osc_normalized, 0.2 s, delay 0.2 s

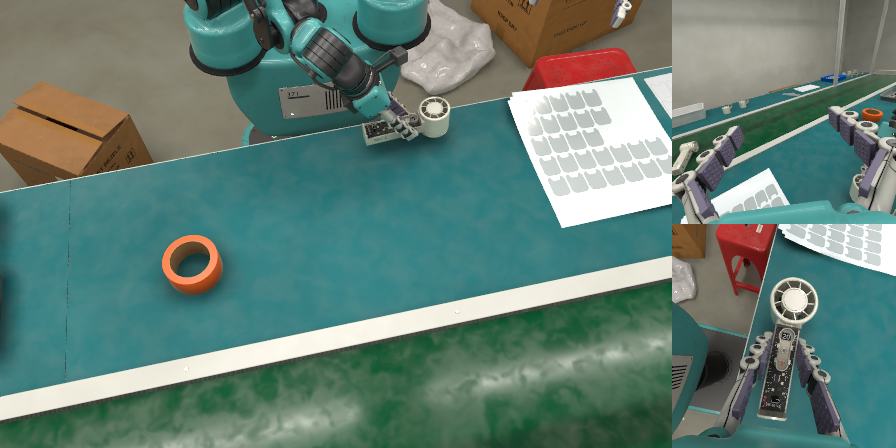R 314 147 805, -3 55 -83, 100 5 0, 33. L 358 390 1067, 88 -48 -7, -47 -88 11, 116. Camera 1051 -67 1714, -51 4 -86, 16 99 -4

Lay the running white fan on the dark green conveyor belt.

[0.071, 0.003, 0.039, 0.000, 0.000, 0.000, 0.53, 0.000, 0.000, 0.000, 0.000, 0.000, 0.000, -1.00]
